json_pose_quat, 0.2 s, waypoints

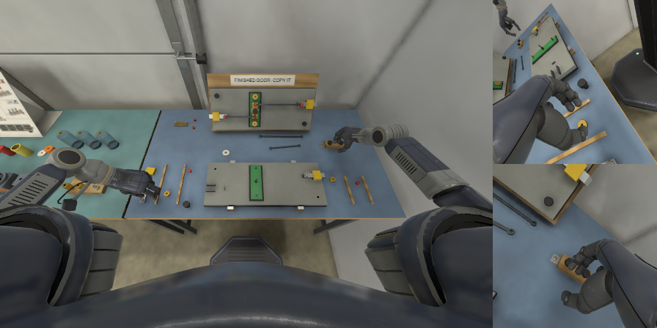R 538 -411 90, -1 2 -100, 100 1 -1, 35, tips 15 22 125, 24 72 126, 7 72 125, -10 40 66, -21 39 60. L 303 359 108, 0 0 -100, 0 100 0, 32, tips 15 -24 124, 24 -70 125, 6 -70 125, -10 -40 66, -22 -39 60. Base. Head 0 60. Camera 99 0 692, 50 0 -87, 0 -100 0
{"right": {"position": [0.538, -0.411, 0.090], "rotation": [0.009, -0.704, -0.710, -0.004], "gripper": 0.035, "thumb": [0.015, 0.022, 0.125], "index": [0.024, 0.072, 0.126], "middle": [0.007, 0.072, 0.125], "ring": [-0.010, 0.040, 0.066], "little": [-0.021, 0.039, 0.060]}, "left": {"position": [0.303, 0.359, 0.108], "rotation": [0.002, 0.000, -1.000, 0.000], "gripper": 0.032, "thumb": [0.015, -0.024, 0.124], "index": [0.024, -0.070, 0.125], "middle": [0.006, -0.070, 0.125], "ring": [-0.010, -0.040, 0.066], "little": [-0.022, -0.039, 0.060]}, "base": [0.000, 0.000, 0.000], "head": [0.001, 1.049]}

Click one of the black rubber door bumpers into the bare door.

{"right": {"position": [0.578, -0.445, 0.087], "rotation": [0.000, -0.707, -0.707, -0.001], "gripper": 0.034, "thumb": [0.015, 0.023, 0.124], "index": [0.024, 0.071, 0.125], "little": [-0.021, 0.039, 0.059]}, "left": {"rotation": [0.002, 0.000, -1.000, 0.001], "thumb": [0.015, -0.023, 0.124]}, "head": [0.002, 1.047]}
